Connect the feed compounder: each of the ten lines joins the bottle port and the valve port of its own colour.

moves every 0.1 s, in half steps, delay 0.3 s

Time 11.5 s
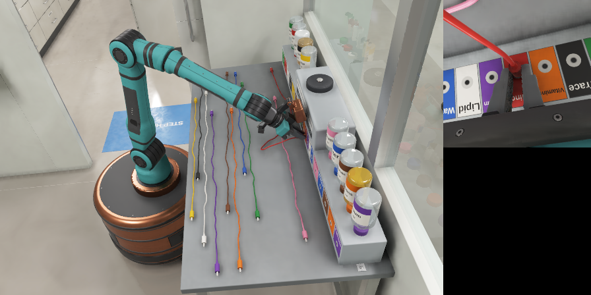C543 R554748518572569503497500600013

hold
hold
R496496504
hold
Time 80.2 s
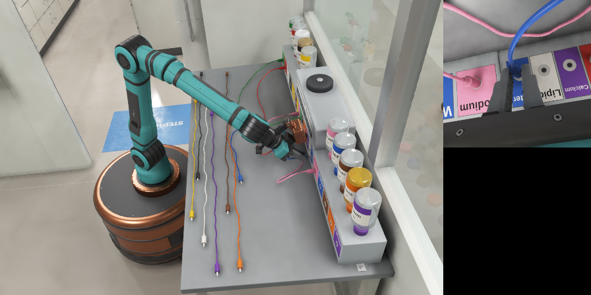C543 R551749490573568502497500600013

R520496503
R518496503
hold
hold
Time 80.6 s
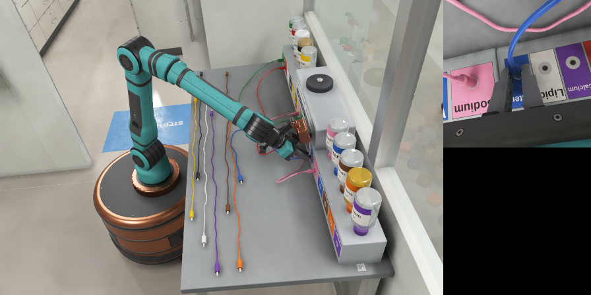C543 R553749490573569502497500600013

R502496502
R498496502
R496496502
hold
R496496504
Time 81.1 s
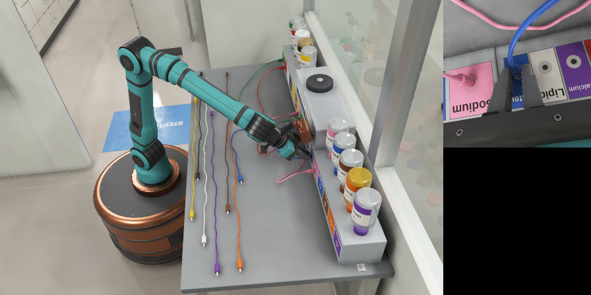C543 R554749490572569502497500600013

hold
hold
R498496504500500500510
R498496504500500500509
hold
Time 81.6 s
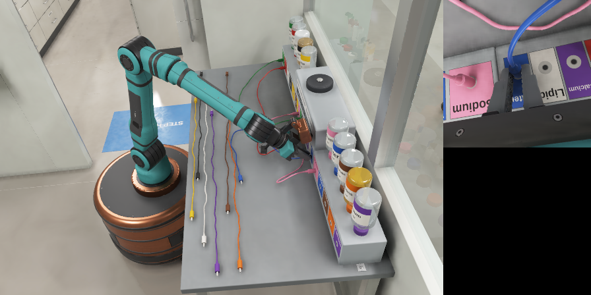C543 R554749491573568502497500600013

hold
hold
hold
R492490502
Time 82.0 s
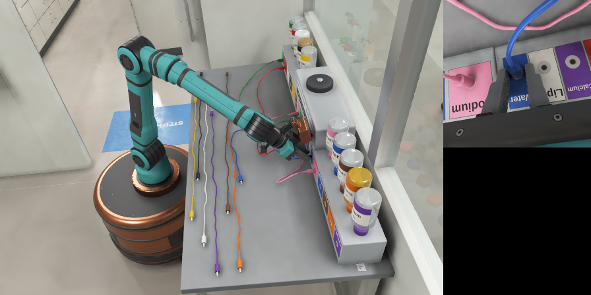C543 R554749491573568502497500600022

R482478501
R460460501500504500500
R434444500500508500500
R406428499500516500500
R382420498500520500500
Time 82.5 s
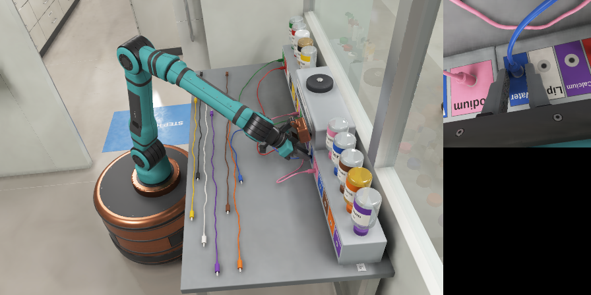C543 R553747491573568502497500600022

R366418499500530500500
R358426499500542500500
R364440502500554500500
R376458504500564502500
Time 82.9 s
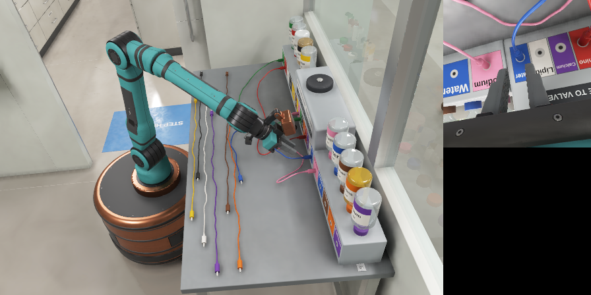C543 R538737490573568496505500600022

R395474504500568502500
R412486506498566501500
R423494508498564501500
R432500508497564499500
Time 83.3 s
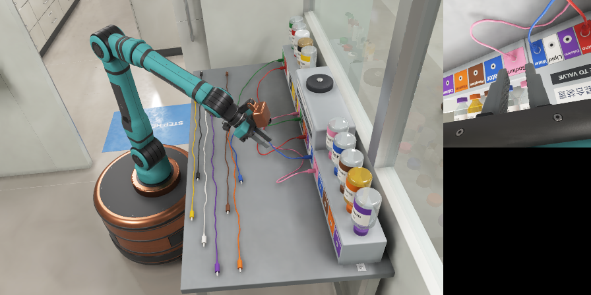C543 R517728490569568476534499594022

R438506506498564501500
R439514506500566500500
R440520503499568499500
R442534501499570499500
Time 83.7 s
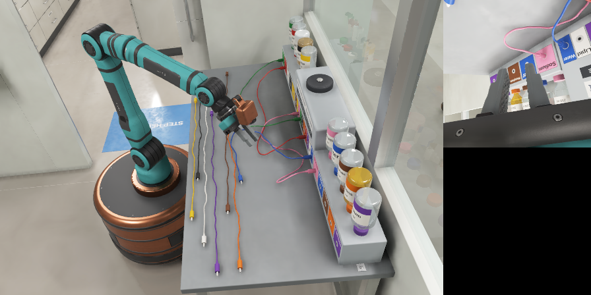C543 R504728491554569451567500574022

R444550498497570500500
R454570495497566501500
R462584492497560501500
R474586490500548500500
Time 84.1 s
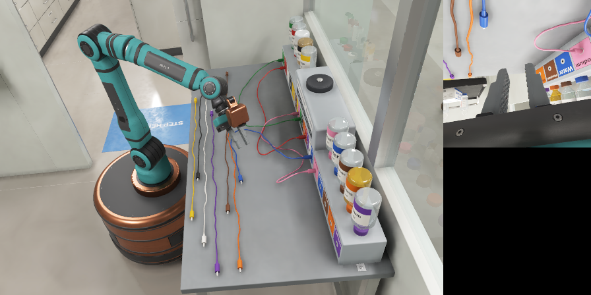C543 R496732492536569437587499549022

R484576491500534500500
R491550494
hold
hold
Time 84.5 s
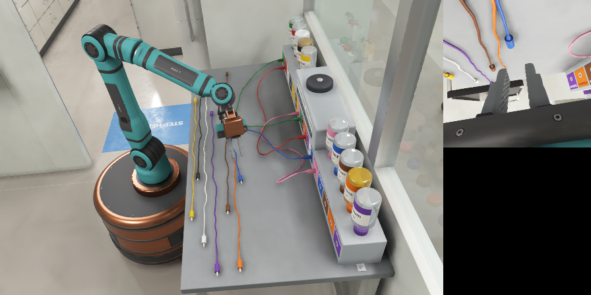C543 R490746490513568428598500517022

R498502502
hold
hold
hold
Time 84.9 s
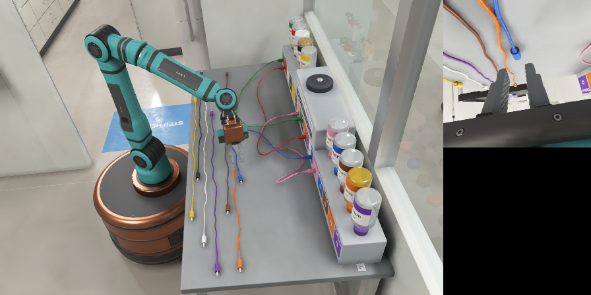C543 R489749490510568427599500514022

R498498500
R499502494
R500508484
R502516472
R504526460
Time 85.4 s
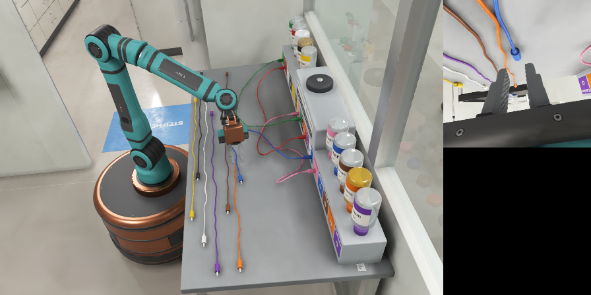C543 R489749490510568428599500514022

R504534456
R504538456
R503536466
R501528478
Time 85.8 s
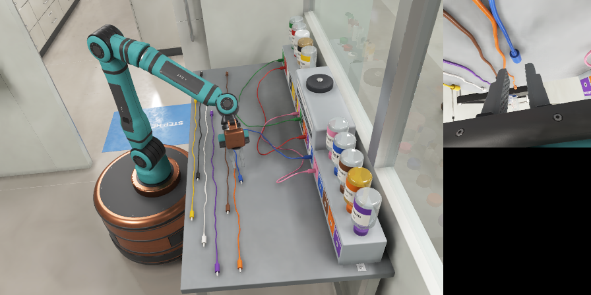C543 R490753485510568428599500514022

R500518488
hold
hold
hold
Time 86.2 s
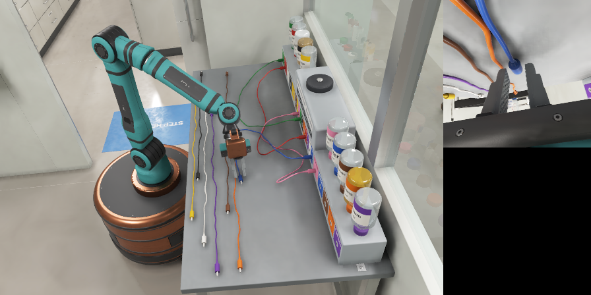C543 R491759479510568428599500514022

R500500502500502500478
hold
hold
hold
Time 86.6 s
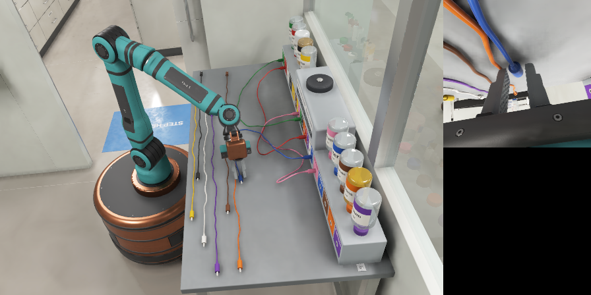C543 R491759479510568427599500514014

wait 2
R500482500500498498500
R502462498500494498500
R511428495500484500500
R522404489500472500500
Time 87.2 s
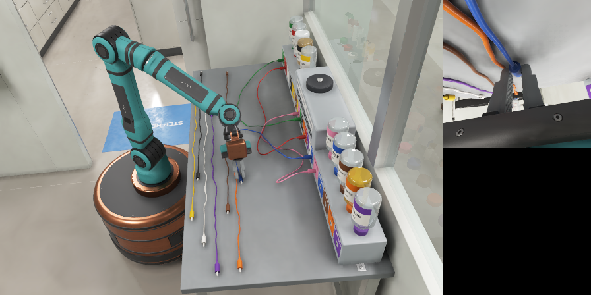C543 R491759479509568427599500513013

R544404479500456500500
R563418470500444500500
R579442461500436500500
R585460458499434497500
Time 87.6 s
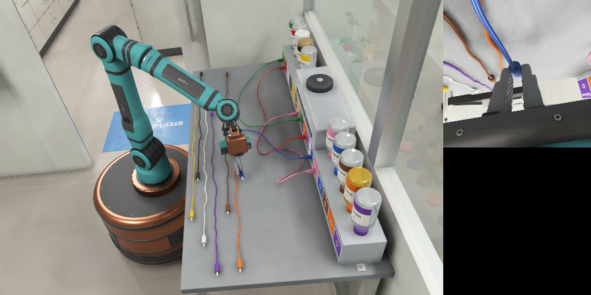C543 R492751478514568428598500520013

R583472457499436497500
R578480460498440496500
R576486460498442496500
R573490462500444497500
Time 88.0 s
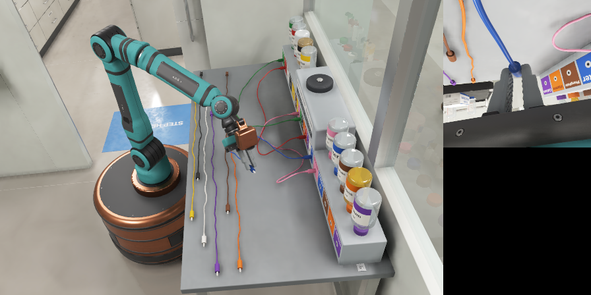C543 R505740472538569439585500553013

R573492462499446499500
R576492462499444499500
R582494462499440498500
R589498461499434498500
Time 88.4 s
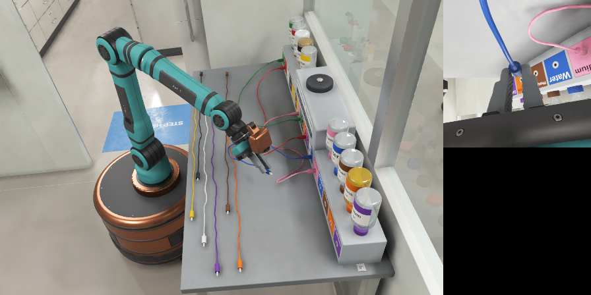C543 R518738466556569454564500577013

R596502459498430496500
R596514465498432496500
R590532473501436496500
R578544484502448498500
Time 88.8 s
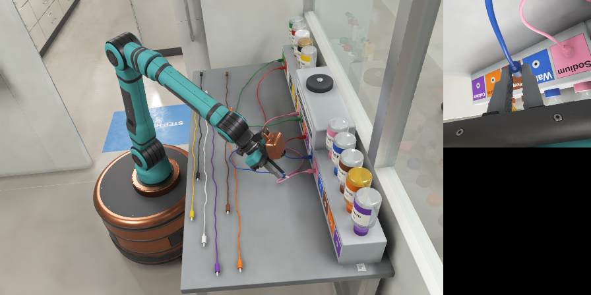C543 R529738460566569471540500592013

R564550495500464498500
R542540501500480498500
R522524504
R508510502500496500500
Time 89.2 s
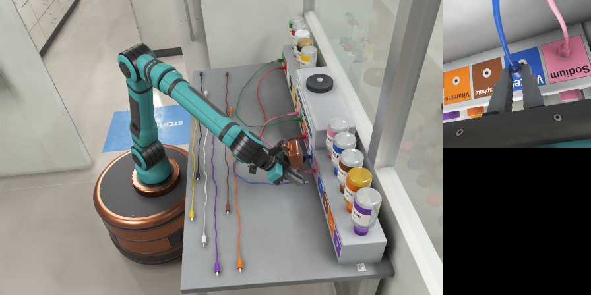C543 R544743455573568496506500600013

hold
hold
hold
R506496502
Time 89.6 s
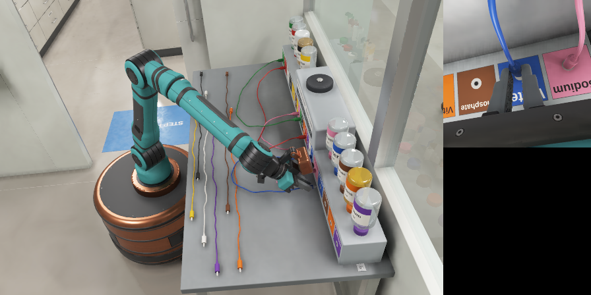C543 R549748454573568502497500600013

R512496502
R518496503
R522498503
R526496503
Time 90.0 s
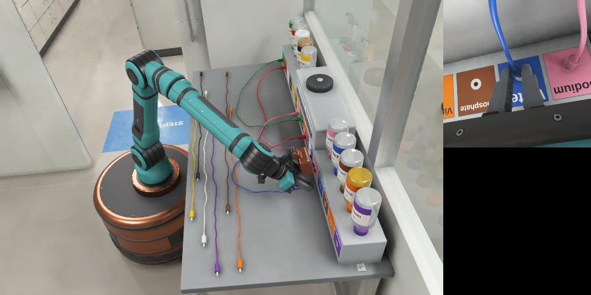C543 R550748454573568502497500600013

R526496503
R524496503
R520496503
R518496503
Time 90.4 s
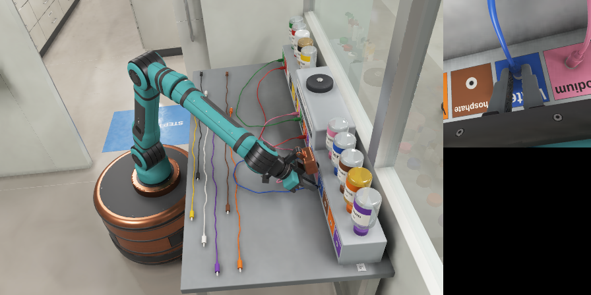C543 R554748455573569503497500600013

hold
hold
R502496502
R498496502
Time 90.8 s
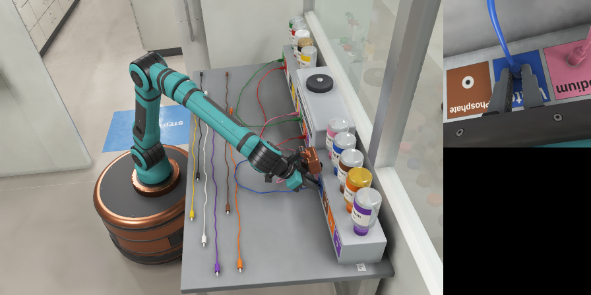C543 R555748455572569503497500600013

R496496502
R496496502
hold
hold
R498496502500500500510
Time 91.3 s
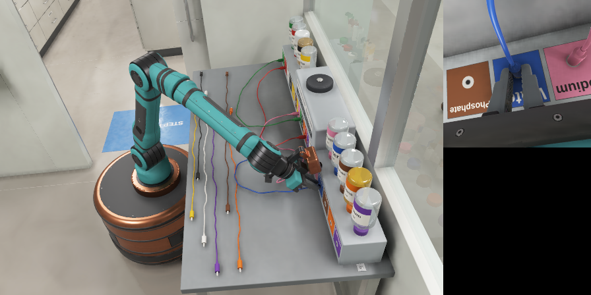C543 R555748455573568502497500600013

R498496502500500500509
R498496502
hold
hold
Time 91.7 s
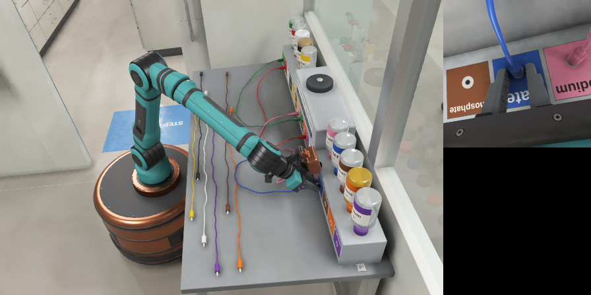C543 R555748455573568502497500600022

hold
R492488502
R480476501
R456458501500506500500
R428440500500510500500
R398426498500518500500
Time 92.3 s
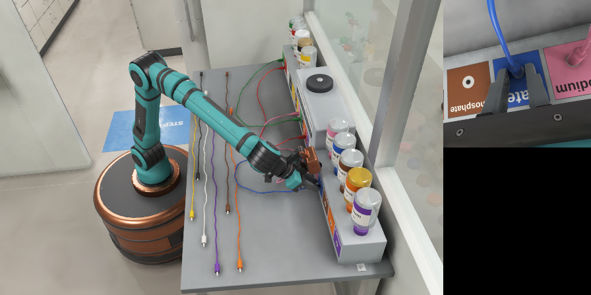C543 R554747455573568502497500600022

R374416495500524500500
R360416482500536500500
R356428461500550500500
R364444441498562500500
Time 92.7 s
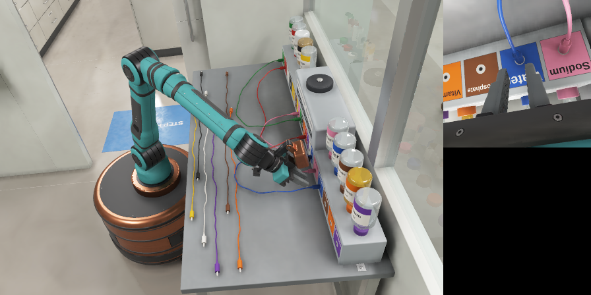C543 R541737454573568496505500600022

R378464425498568500500
R393478414498570501500
R407488408500572500500
R415498405500574500500
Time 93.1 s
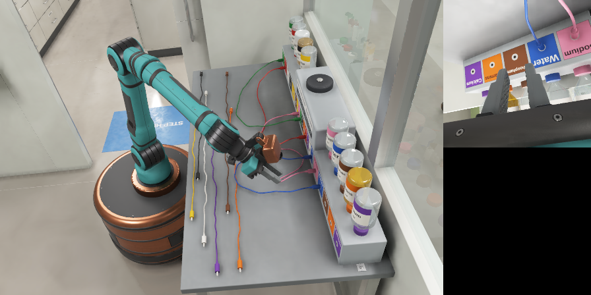C543 R519728446569568475534500594022

R424504403498574501500
R428510404498574501500
R434516404499574501500
R435526404497574500500
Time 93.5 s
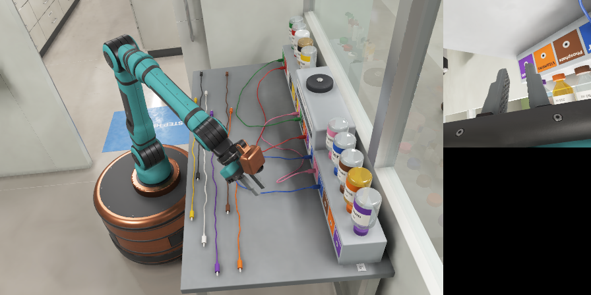C543 R506727433556569454564499577022

R438538405497574500500
R444556409497572501500
R452576418497568501500
R464586434497560501500
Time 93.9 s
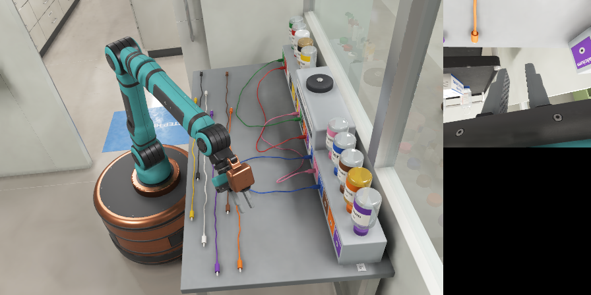C543 R494731416531569434591499542022

R477586453498546501500
R486568471498530502500
R493542487498516500500
R496516496498508500500
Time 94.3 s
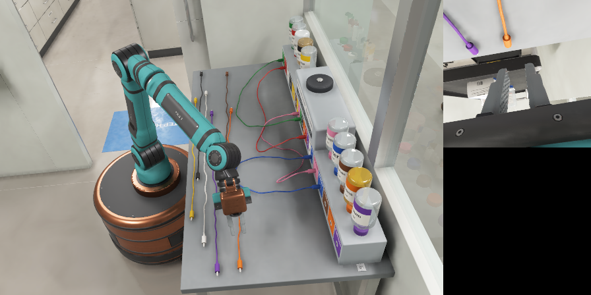C543 R488744405507569428600500510022

hold
hold
hold
hold
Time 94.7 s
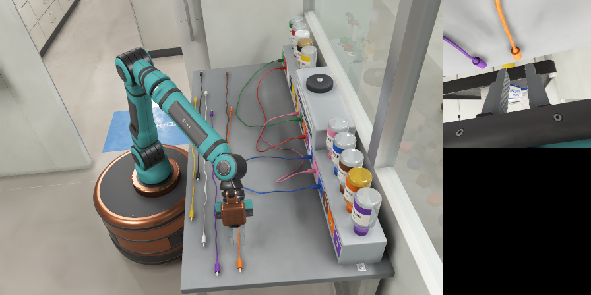C543 R487749403502568427600500503022

R498502494
R498508486
R499518472
R501526460
R501532456
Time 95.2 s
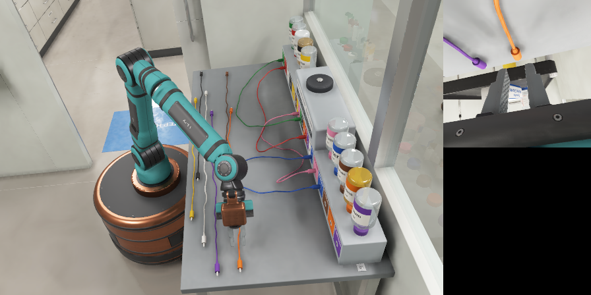C543 R487750402502568427600500502022

R501538458
R499534468
R498528478
R498516488
